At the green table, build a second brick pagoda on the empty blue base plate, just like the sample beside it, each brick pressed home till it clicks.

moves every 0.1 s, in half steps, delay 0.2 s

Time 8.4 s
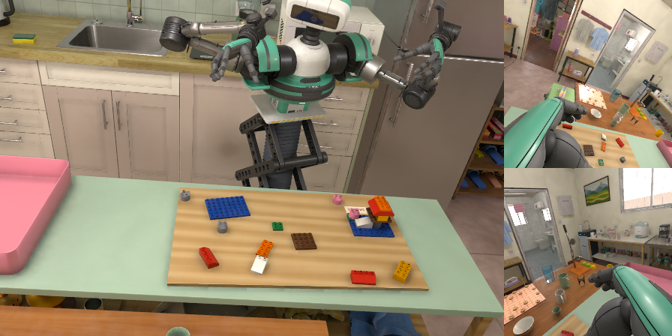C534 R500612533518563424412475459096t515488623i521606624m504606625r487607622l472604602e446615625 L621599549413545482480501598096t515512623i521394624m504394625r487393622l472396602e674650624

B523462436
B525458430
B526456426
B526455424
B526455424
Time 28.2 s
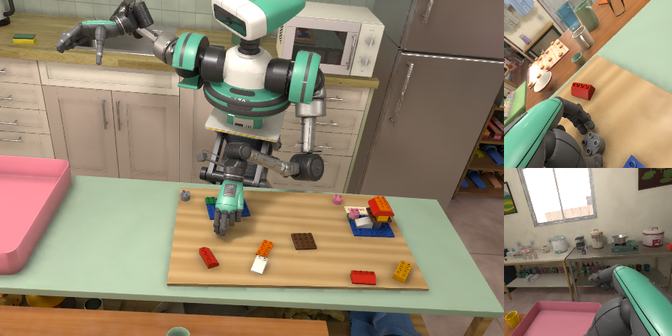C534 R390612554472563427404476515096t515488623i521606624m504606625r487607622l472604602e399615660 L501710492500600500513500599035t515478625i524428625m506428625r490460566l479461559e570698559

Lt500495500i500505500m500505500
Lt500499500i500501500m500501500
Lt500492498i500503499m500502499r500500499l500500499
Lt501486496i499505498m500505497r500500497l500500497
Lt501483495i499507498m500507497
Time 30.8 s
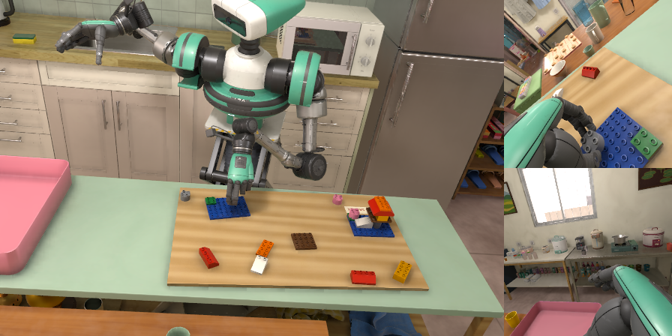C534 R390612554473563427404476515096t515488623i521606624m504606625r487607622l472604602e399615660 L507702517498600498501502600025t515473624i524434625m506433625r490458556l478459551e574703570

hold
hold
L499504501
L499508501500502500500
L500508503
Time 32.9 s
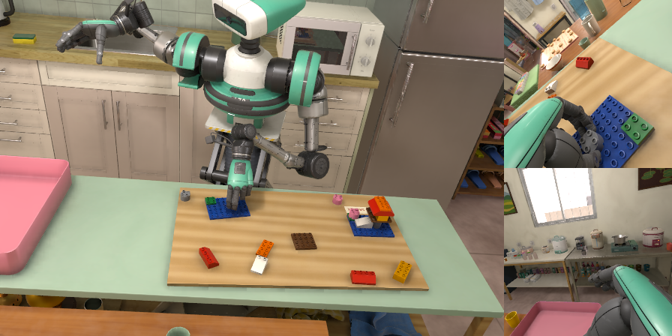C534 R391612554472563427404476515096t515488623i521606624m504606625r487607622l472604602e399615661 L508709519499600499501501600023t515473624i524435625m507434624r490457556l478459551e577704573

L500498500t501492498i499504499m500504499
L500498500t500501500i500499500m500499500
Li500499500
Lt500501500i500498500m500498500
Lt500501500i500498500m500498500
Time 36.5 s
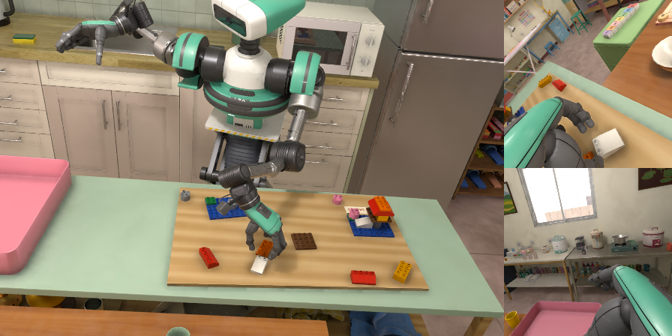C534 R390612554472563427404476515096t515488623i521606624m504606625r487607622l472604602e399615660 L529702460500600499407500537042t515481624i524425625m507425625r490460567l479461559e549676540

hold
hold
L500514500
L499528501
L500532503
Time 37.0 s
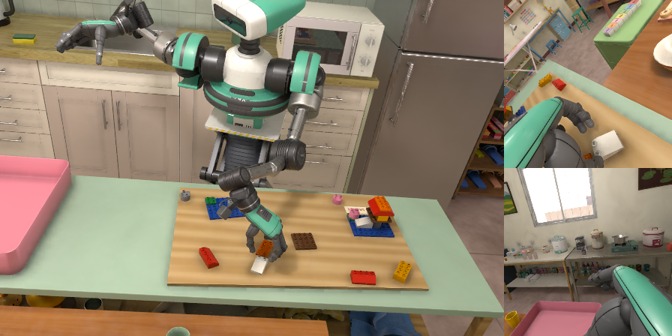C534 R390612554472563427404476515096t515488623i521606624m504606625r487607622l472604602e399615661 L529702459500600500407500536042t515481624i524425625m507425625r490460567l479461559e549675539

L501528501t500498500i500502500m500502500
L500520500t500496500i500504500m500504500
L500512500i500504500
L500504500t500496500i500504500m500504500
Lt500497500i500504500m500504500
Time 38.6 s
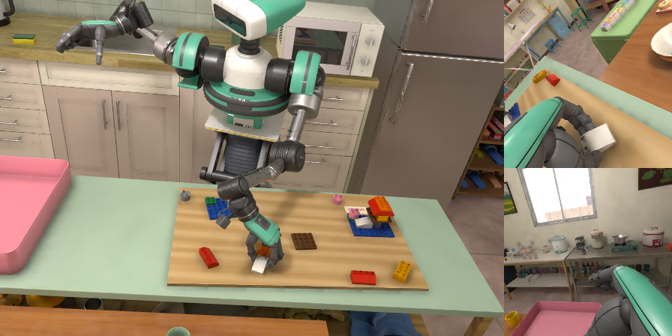C534 R390612554472563427404476515096t515488623i521606624m504606625r487607622l472604602e399615661 L528709460500600499407500537026t515474624i523433625m506433625r490460562l479460555e550679542

L480476547480520504500i499514496r500499497l500500498
L475478554478524506500
L475480559478526506500
L471482563480528504500r500499498l500499499e540544545
L467484569483532502500e539536541
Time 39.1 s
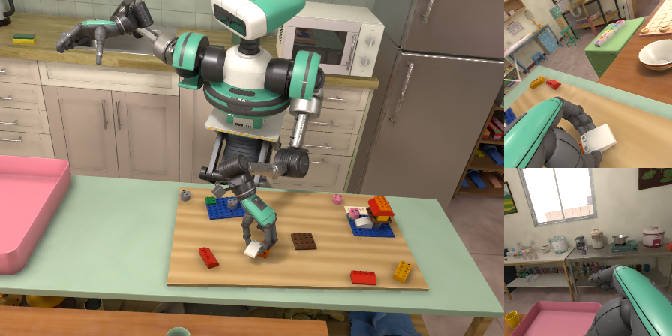C534 R390612554473563427404476515096t515488623i521606624m504606625r487607622l472604602e399615661 L524703469495599484414504550026t515474624i524433625m506433625r490459558l479460552e555690550

L464486571486534499500e534530539
L463488573493534498500r499499499l500499499e526522533
L463490570500534494500e518514524
L465492566508532491500e506506510
L466496562513530488500
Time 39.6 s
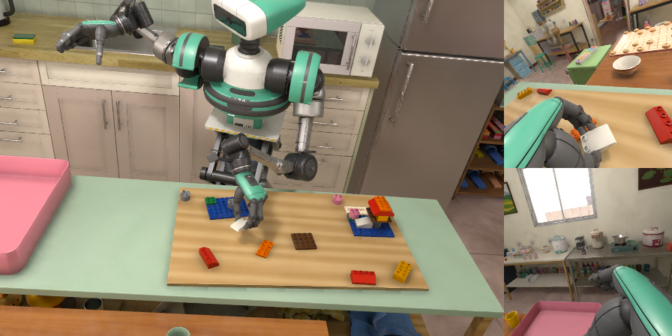C534 R390612554472563427404476515096t515488623i521606624m504606625r487607622l472604602e399615660 L515699487487595472432512572026t515474624i524433625m506433625r490458556l478459551e565699562

L467500556518528487500
L467502553519528486500e459512526
L468508555519528486500e440520553
L471514555519526486500e444520560
L474520547516522488500e466512543
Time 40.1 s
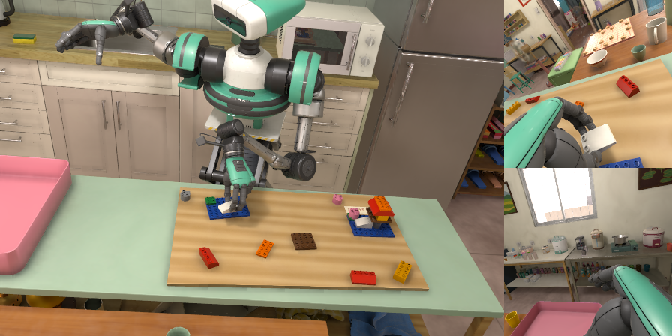C534 R390612554472563427404476515096t515488623i521606624m504606625r487607622l472604602e399615660 L505698506493599489459507591026t515474624i524433625m506433625r490458556l478458551e558702569

L479528537512518492500
L487528522506512495500
L495522510
hold
L500502500
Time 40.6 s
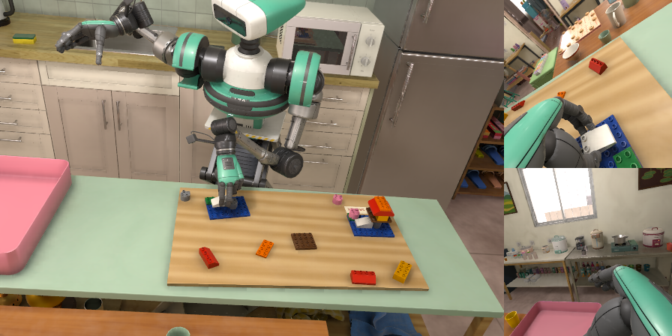C534 R390612554473563427404476515096t515488623i521606624m504606625r487607622l472604602e399615660 L500704516500600500474500597026t515474624i524433625m506433625r490458556l478458551e554704575

hold
hold
L504504504
L506510510
L505510509
L501506504
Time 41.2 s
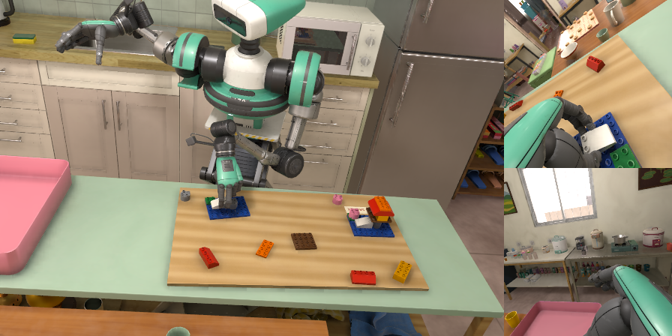C534 R390612554472563427404476515096t515488623i521606624m504606625r487607622l472604602e399615661 L500706516500600500475500597026t515474624i524433625m506433625r490458556l478458551e555705576

L500506500
L500508500
L500506500
hold
hold
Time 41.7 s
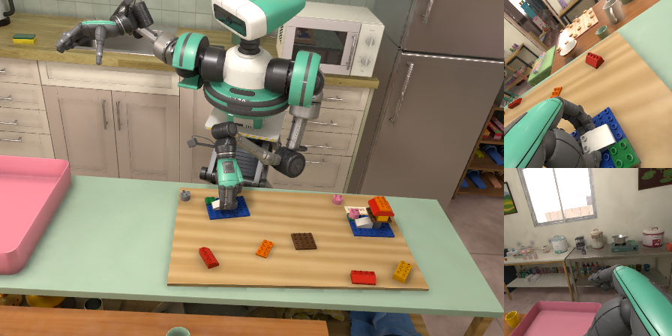C534 R390612554472563427404476515096t515488623i521606624m504606625r487607622l472604602e399615661 L500708517500600500474500597026t515474624i524433625m506433625r490458556l478458551e557706578

L500508500500500497500t503469489i498516495m499516494r500499500
L500514500502500496500t504466486i498518494m499517493
L500522500503500495500t504465486m499518493
L500528500i497518494
L500530500502502496500t504465485m500517493
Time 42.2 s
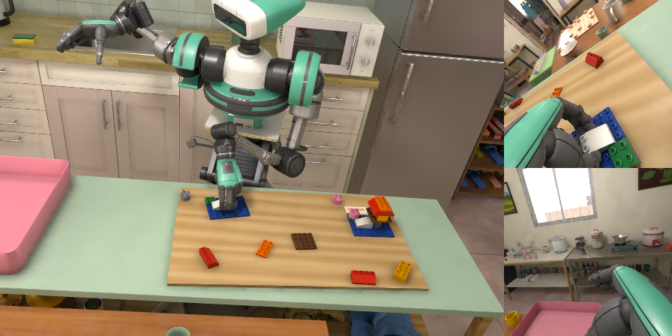C534 R390612554472563427404476515096t515488623i521606624m504606625r487607622l472604602e399615661 L500708517501600499474501597025t515473624i524433625m506433625r490457556l478458551e557706578

L500532500
L500534500504500496500
L500532500
L500518500
L500506500t503473491i499513496m499513495
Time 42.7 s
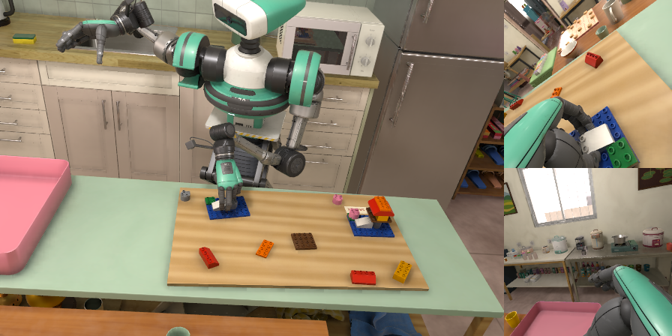C534 R391612555472563427404476515096t515488623i521606624m504606625r487607622l472604602e399615661 L500709517502600499475502597025t514474623i523434624m506433625r490457556l478458551e556705578

L501502499t501490498i500505499m500505499
L500500500501500501500t500501500i500499500m500499500
L501500501
Lt500501500i500498500m500498500
Lt500502500i500498500m500498500
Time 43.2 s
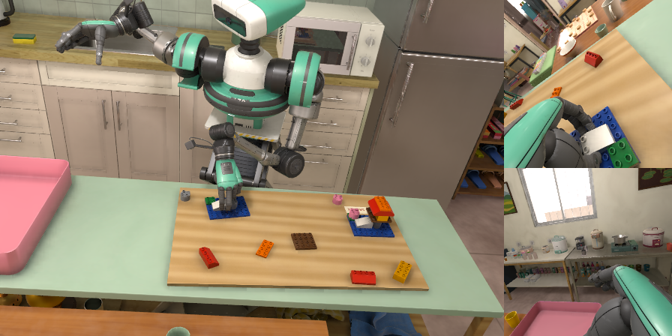C534 R390612554472563427404476515096t515488623i521606624m504606625r487607622l472604602e399615660 L500709517503600500475500597029t514476624i523432625m506432625r490457556l478458551e556705577

Lt500506500i500494500m500495500r500501501l500501501
Lt500506500i500492500m500495500r500500503
Lt500504500i500492500m500496500r500501504l501502505
L500498500r500503505l501501504
L500486500i500501500r500502506l501502504
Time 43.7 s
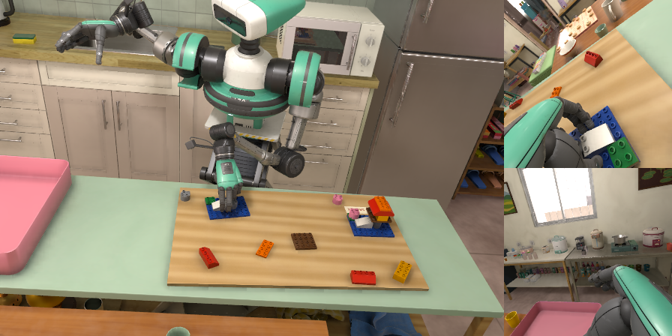C534 R390612554472563427404476515096t515488623i521606624m504606625r487607622l472604602e399615661 L500709517503600500475500597042t514482624i523423625m506426625r490458559l478460553e556705578

L500472500l501502503e482496497
L500464500r500499503l501501503e467496511
L500466500r500500502e459498520
L500480500e474498515
Ll500499501
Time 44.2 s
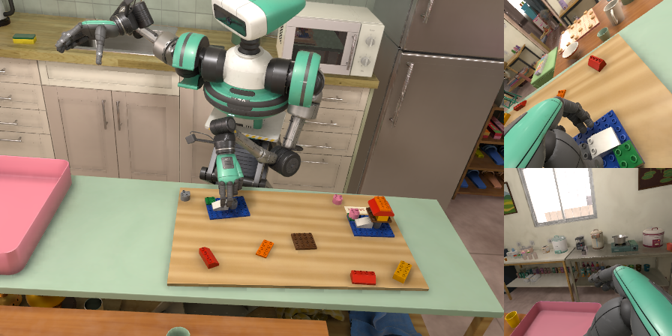C534 R390612554472563427404476515096t515488623i521606624m504606625r487607622l472604602e399615661 L500703517502600501475500597043t514482624i523424625m506425625r490459565l479462558e552705578

hold
hold
Lt505498501i501496501m500499500
Lt530483498i501483500m500487503r500501505l500500502
Lt549462486i502459491m500462501r498491535l500501513
Lt547443469i502445478m499441490r494449554l492479540
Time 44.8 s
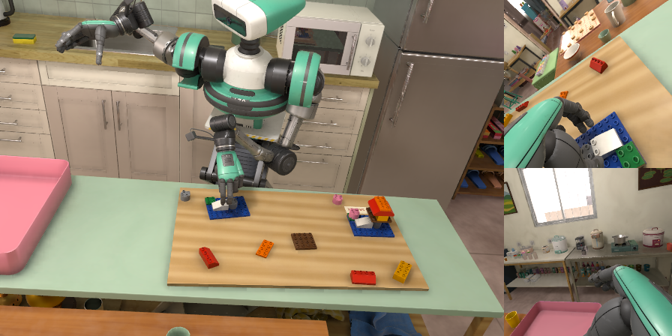C534 R390612554472563427404476515096t515488623i521606624m504606625r487607622l472604602e399615661 L500701517503600501475500597044t524478625i524418626m506421626r490460567l479461560e549705580

Lt519436457i502457477m498445481r493405531l483437537
Lt491448462i501477484m498463477r494412500l478420510
Lt486473480i500491491m499483485r499451482l487440486
Lt491493497i499500500m500494494l497481489
Lt498508507i493522517m499519513r501506504l501496496
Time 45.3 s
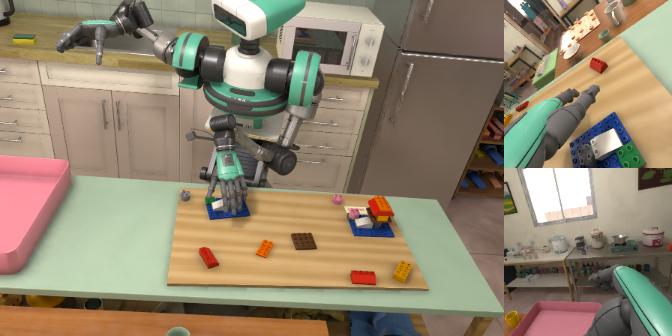C534 R390612554472563427404476515096t515488623i521606624m504606625r487607622l472604602e399615661 L500701517503600501475500597030t564402577i527361602m505353608r482368610l459392598e549705580

Lt494521513i491554528m499568520r503549516l503518511
Lt483534511i492579521m501598488r506588493l511559508
Lt471542501i498571505m502578458r506581460l517576480
Lt472535493i501540497m504537453r503544447l514555459
Lt481523493i501513497r501511468l509518463
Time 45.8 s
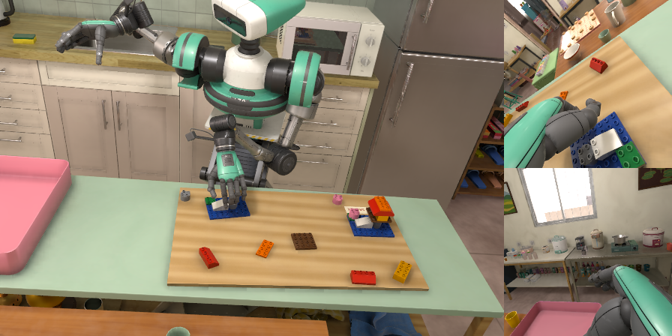C534 R390612554472563427404476515096t515488623i521606624m504606625r487607622l472604602e399615661 L500701517503600501475500597000t542431589i516438628m505448599r489449600l469443597e549705580

Lt491510497i500501500m500501492l503501484
Lt492505495m500500498r500500497l501500495
L497502500493500501500t496502497m500500499
L491508502480500502500e533506495
L488512505472502501500t499501499e549508495
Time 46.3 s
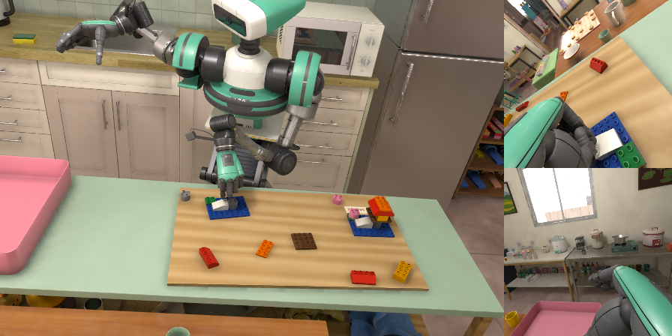C534 R390612554472563427404476515096t515488623i521606624m504606625r487607622l472604602e399615661 L500701517502600500475501597000t522455582i517451625m506456575r490460567l478461560e549705580

L488514505470502502500e544510504
L487514503470500502500e537508512
L487514503469500504500e535508512
L490512504476502503500
L497514503
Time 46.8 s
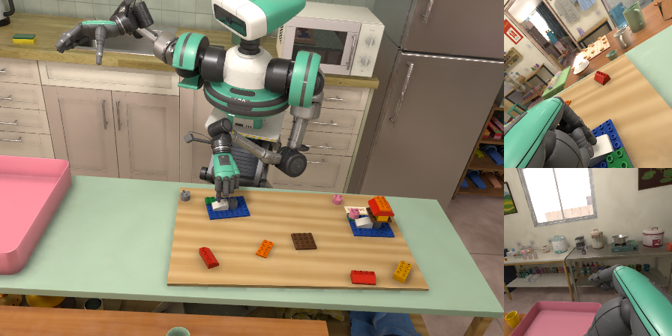C534 R390612554472563427404476515096t515488623i521606624m504606625r487607622l472604602e399615660 L497704517501596474475526593000t521456580i517452625m506456574r490460567l478462560e559707581

L500512500
L500516500
L500516500
L501522501
L503526500
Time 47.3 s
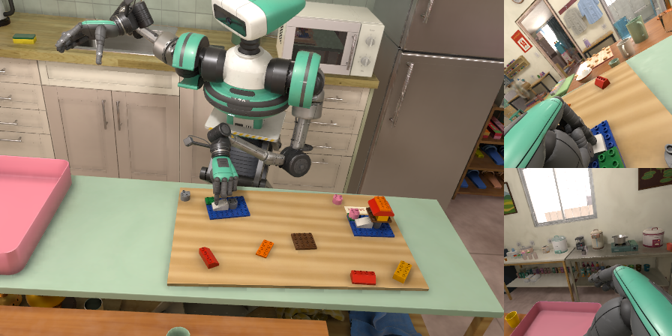C534 R390612554472563427404476515096t515488623i521606624m504606625r487607622l472604602e399615660 L496707517500594466475533591000t521456580i517451625m506456574r490460567l478462560e563708583

L504528499i500502499
L506530498
L506530498
L507516499i500504499
L507490499
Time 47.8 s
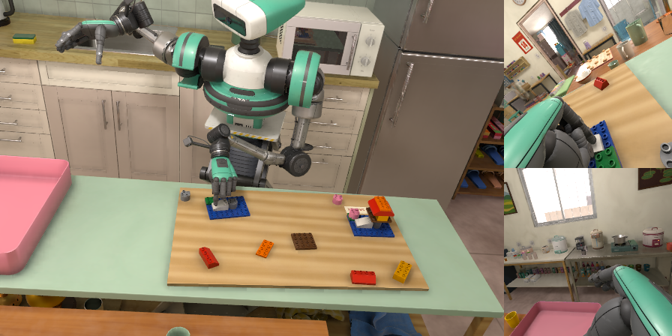C534 R390612554473563427404476515096t515488623i521606624m504606625r487607622l472604602e399615661 L495708517499593464475534591000t521456580i517450625m506456574r490460567l478462560e563708583

L509476498i500505498
L504476499i500502499
Li500499500
L499498501
hold
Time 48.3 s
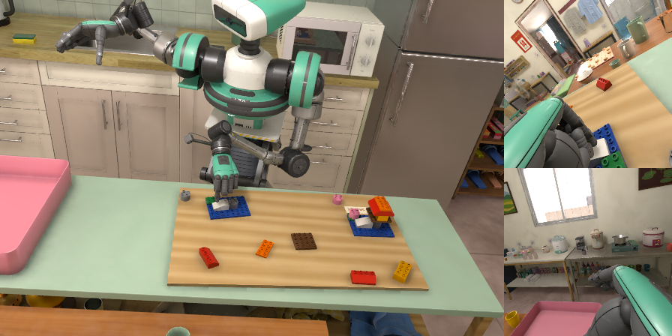C534 R391612554472563427404476515096t515488623i521606624m504606625r487607622l472604602e399615660 L496704517500594467475532591000t521456580i518454624m506456574r490460567l478462559e562708582

Li500499501
L500498500
L500494500
L500488500
L500482500
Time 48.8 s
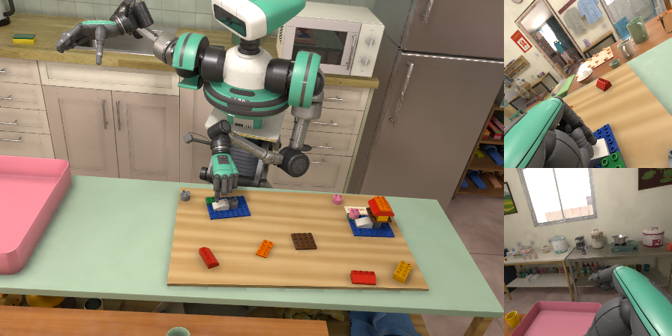C534 R390612554472563427404476515096t515488623i521606624m504606625r487607622l472604602e399615660 L496704517500594467475532591000t521456580i517452625m506456574r490460567l478462560e561707582

L500482500
L500488500
hold
hold
hold
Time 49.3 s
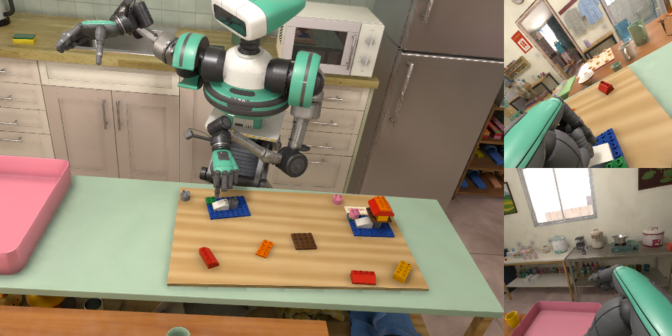C534 R390612554472563427404476515096t515488623i521606624m504606625r487607622l472604602e399615660 L496701517500594467475532591000t521456580i517452625m506456574r490460567l478462559e559707581

Lt500499502i499497501m500500501
Lt499502518i499483504m499499512
Lt497519538i501464504m499486535
Lt495542540i504458501m499463546
Lt496552523i506462496m500443535l501499500
Lt498536506m501458515
Lt499518498i504487496m501474501
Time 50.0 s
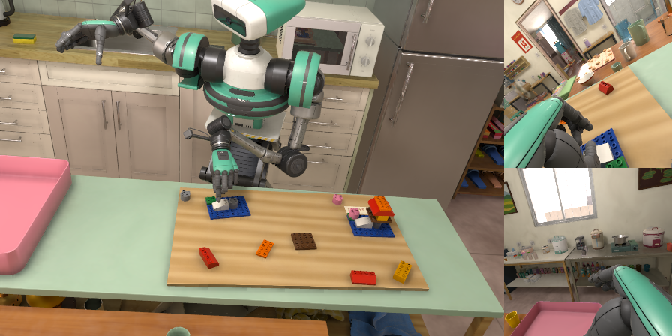C534 R390612554472563427404476515096t515488623i521606624m504606625r487607622l472604602e399615660 L496701517500594467475532591028t518473618i518418629m505443610r490460567l478462560e559707581

Lt500507498m501489499
hold
hold
hold
hold
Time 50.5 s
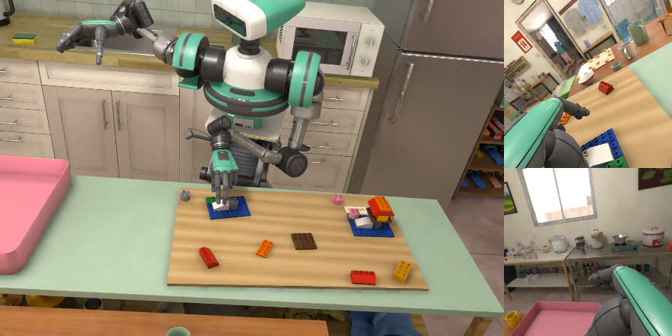C534 R390612554472563427404476515096t515488623i521606624m504606625r487607622l472604602e399615660 L496701517500594467475532591096t515512623i524398626m506395625r490460567l479461559e559707581

L500494500
L500486500
L500474500e492494485
L500462500
L500452500
L500448500
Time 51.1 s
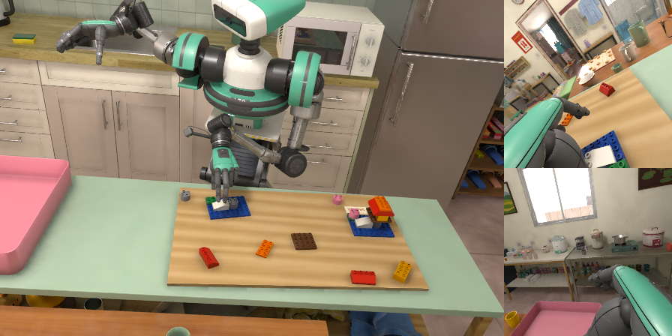C534 R390612554472563427404476515096t515488623i521606624m504606625r487607622l472604602e399615660 L496698517500594467475532591096t516512623i524398626m506394625r490460567l479461559e558706580

L500456500e480488475
L501468499e492490473
L501484501e497494481
hold
L500498500
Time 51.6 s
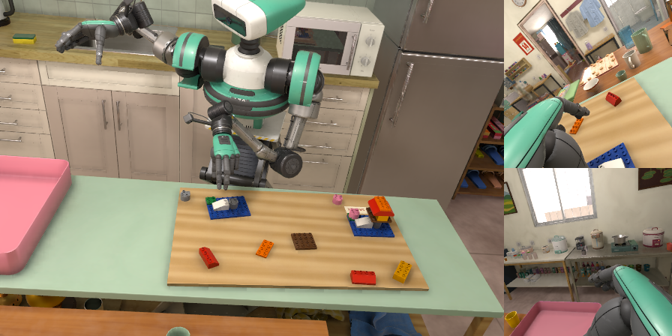C534 R390612554472563427404476515096t515488623i521606624m504606625r487607622l472604602e399615660 L496686517500594467475532591096t516512623i524398626m506394625r490460567l479461559e553703573

hold
hold
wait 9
Li500496499
hold
hold
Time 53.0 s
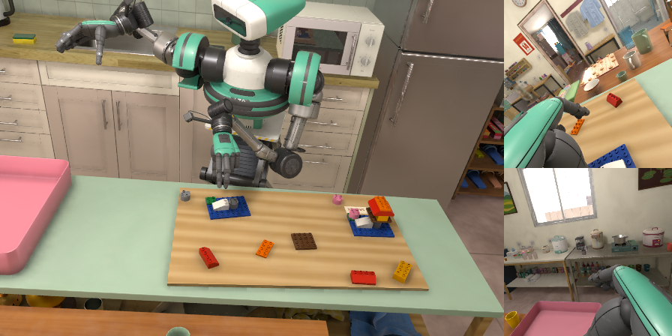C534 R390612554472563427404476515096t515488623i521606624m504606625r487607622l472604602e399615660 L496686517500594467475532591096t516512623i524398625m506394625r490460567l479461559e553703573

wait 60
L501500499t499498501i500503501m500501500
L507500493499502501500t499488501i500509501m500507500
L519502486499506501500t500483501i500514501m500513500
L537504473498512504500i500512500m500513501
L552506459497518505500t500488500i500511499m500513500
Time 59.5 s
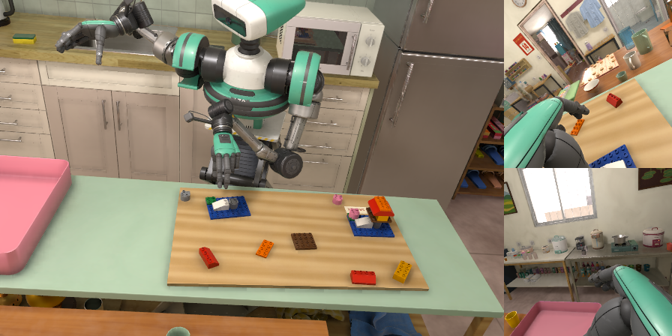C534 R390612554473563427404476515096t515488623i521606624m504606625r487607622l472604602e399615660 L496686516499594466476533591096t515509624i524399625m506396625r490460567l479461559e554704573

L573508449496524504500t500487500i500511500m500512500
L587508444494530502500t500488500i500512500m500512500
L596510445492534499500t500496500i500506500m500506500e632490522
L598510451490536498500t500498500i500505500m500505500e637476528
L597510459493536495500t500498500i500502500m500502500r500500499e632464535
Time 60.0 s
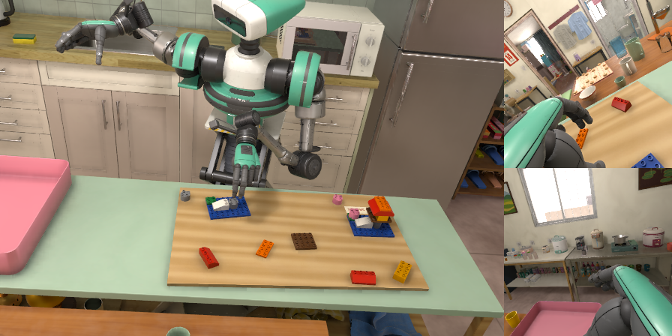C534 R390612554473563427404476515096t515488623i521606624m504606625r487607622l472604602e399615661 L512688505490593465492535593053t515486624i524419625m506417625r490460567l479461559e574705576

L595510469495536491500t501485498i499507499m500507498r500500497l500500498
L591508479496536490500t499500500i500501500m500501500r501500500l501500500
L587510487499534487500t500490499i500505500m500506499r500500499l500500499
L585510497504534486500t499506501i501497501m500499501r500500501l500500501
L582510505508534485500
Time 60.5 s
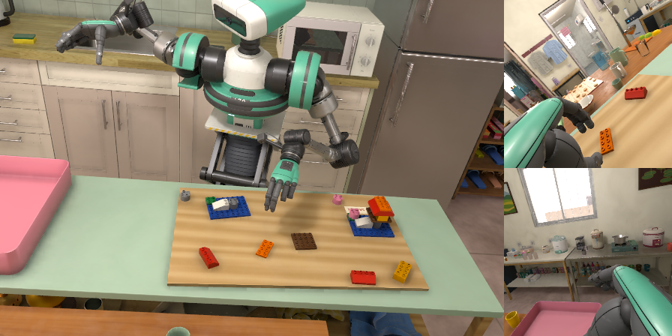C534 R390612554473563427404476515096t515488623i521606624m504606625r487607622l472604602e399615661 L538691495484592464526539588036t516477623i523426625m506425624r490460565l479461558e609695585

L577508512511532485500i500497500
L574508520514530485500e542446527
L570508528516530485500e527462527
L566510535518532487500
L565510544519532488500
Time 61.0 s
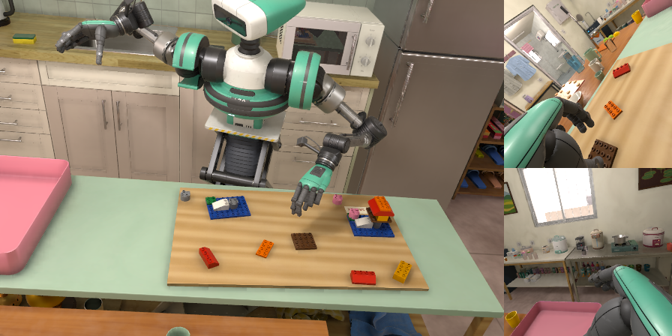C534 R390612554473563427404476515096t515488623i521606624m504606625r487607622l472604602e399615661 L560693497488596475557527578043t515482624i524424625m506424625r490460566l478461559e628676593

L568512552518532490500
L566514562518534490500
L565516573516534491500
L564516582512534492500
L560518586509534492500
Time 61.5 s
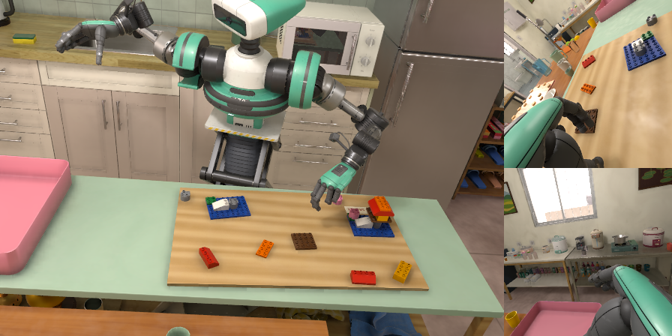C534 R390612554473563427404476515096t515488623i521606624m504606625r487607622l472604602e399615661 L580697513494600494582509557043t515482624i524424625m506424625r490460566l478461559e630673605

L550516581506530492500
L539516572505524493500
L528516556504516496500
L516514536503510497500
L507510517
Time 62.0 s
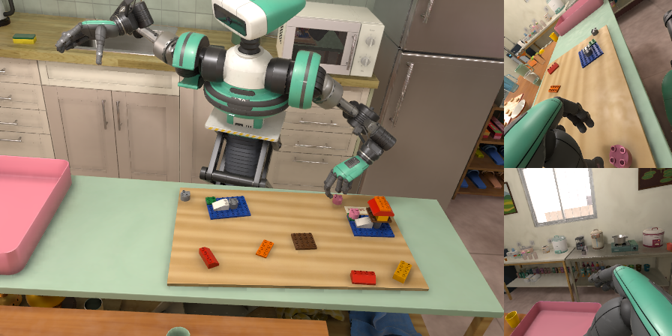C534 R390612554472563427404476515096t515488623i521606624m504606625r487607622l472604602e399615661 L593700532499600499593502535043t515482624i524424625m506424625r490460566l478461559e626675617

L502504506501502499500
hold
hold
L500514500
L503528500
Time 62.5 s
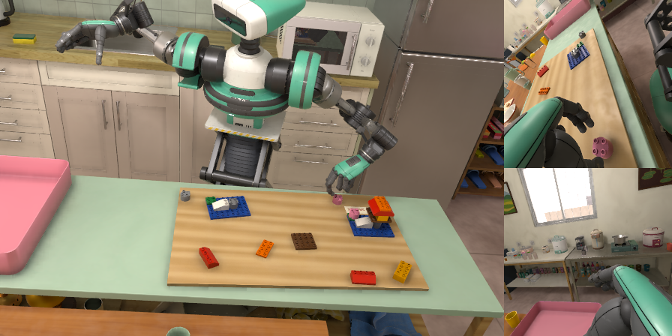C534 R390612554472563427404476515096t515488623i521606624m504606625r487607622l472604602e399615661 L595702537500600500595500531043t515482624i524424625m506424625r490460566l478461559e624676621

L503532500
L501528501t500496500i500503500m500503500
L500520500t500494500i500505500m500505500
L500512500t500494500i500505500m500505500
L500506500t500495500i500505500m500505500
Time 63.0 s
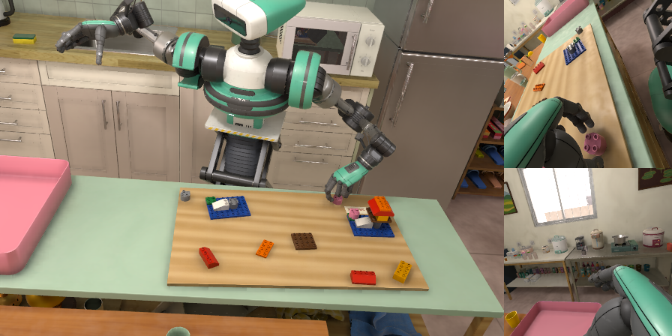C534 R390612554472563427404476515096t515488623i521606624m504606625r487607622l472604602e399615661 L595709537500600500595500531040t515481624i524425625m506426625r490460566l478461559e623677622

Lt500496500i500505500m500505500
Lt500496500i500505500m500505500
Lt500499500i500505500m500502500
Lt500497499i500501499
Lt501491498i499503499m500504499r500500498l501500499
